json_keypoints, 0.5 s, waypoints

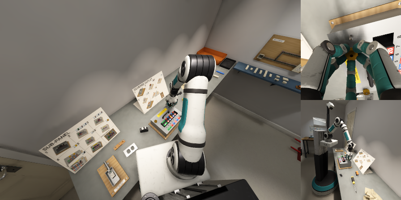R 535 -153 141, 0 0 -100, -80 60 0, 20, tips 0 -17 147, 18 -5 147, 11 15 147, -10 15 146, -16 -5 146. Base. Camera 17 168 921, 62 -15 -77, -23 -97 0
{"arm": {"points": [535.1, -153.2, 260.9, 550.5, -165.3, 140.9, 518.9, -141.5, 140.9], "thumb": [0.0, -17.2, 146.7], "index": [17.9, -5.1, 147.0], "middle": [11.2, 14.8, 147.5], "ring": [-9.7, 14.7, 146.4], "little": [-15.7, -4.9, 145.7]}, "base": [0.0, 0.0, 0.000]}

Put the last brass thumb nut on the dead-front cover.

{"arm": {"points": [541.7, -174.4, 254.5, 551.0, -181.9, 134.5, 531.6, -167.3, 134.5], "thumb": [1.0, -1.0, 137.6], "index": [-6.3, 0.9, 131.9], "middle": [-4.8, -5.0, 132.3], "ring": [4.9, -1.1, 133.3], "little": [2.5, 0.2, 134.6]}, "base": [-0.1, 0.0, 0.000]}
